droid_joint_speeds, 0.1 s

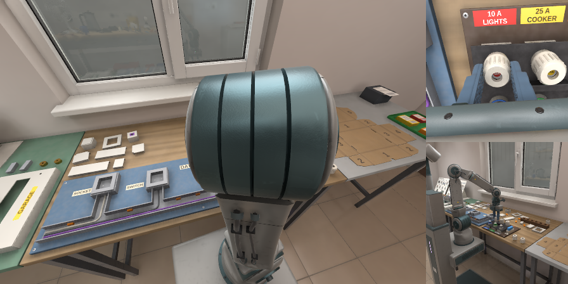R joints 84 -12 55 133 12 54 145, 334 -113 64, 0 0 -100, -4 -100 0, 33. Torso joints 355. Base. Camera 1 125 550, 68 -22 -70, -31 -95 0

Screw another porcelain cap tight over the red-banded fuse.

[0.01, 0.03, 0.01, -0.04, -0.02, 0.03, 0.02, 0.59, 0.000, 0.000, 0.000, 0.00]
